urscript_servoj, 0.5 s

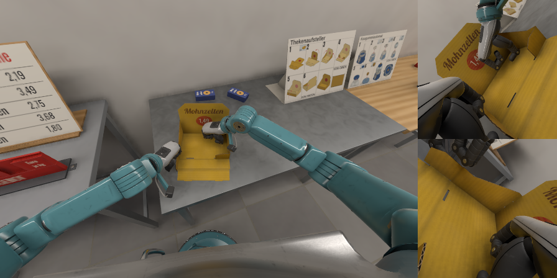R joints 50 28 -53 99 45 -61 -7, 530 -63 -1, 14 -2 -99, 54 84 6, 5, tips 15 21 106, 21 42 63, 5 40 64. L joints 36 38 -60 131 3 -71 43, 441 85 25, 28 -3 -96, -84 47 -26, 6, tips 16 -20 106, 20 -42 64, 6 -40 64. Torso joints 253. Base. Camera 161 -9 500, 60 -7 -80, -12 -99 0
servoj([0.8687, 0.4818, -0.9263, 1.7233, 0.7904, -1.0605, -0.1216]) # right
rq_move(240) # right
set_thumb([0.015, 0.021, 0.106]) # right
set_index([0.021, 0.042, 0.063]) # right
set_middle([0.005, 0.040, 0.064]) # right
servoj([0.6291, 0.6697, -1.0441, 2.2871, 0.0606, -1.2326, 0.7588]) # left
rq_move(239) # left
set_thumb([0.016, -0.020, 0.106]) # left
set_index([0.020, -0.042, 0.064]) # left
set_middle([0.006, -0.040, 0.064]) # left
set_torso([0.253])
set_base([0.000, 0.000, 0.0000])

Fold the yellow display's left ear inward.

servoj([0.8483, 0.4820, -0.9303, 1.7016, 0.7854, -1.0219, -0.1370]) # right
rq_move(239) # right
set_thumb([0.017, 0.020, 0.106]) # right
set_index([0.020, 0.041, 0.064]) # right
servoj([0.6440, 0.3041, -1.1646, 2.0664, -0.3821, -1.5341, 0.8557]) # left
set_thumb([0.016, -0.020, 0.107]) # left
set_index([0.020, -0.041, 0.064]) # left
set_base([0.000, 0.000, -0.0003])
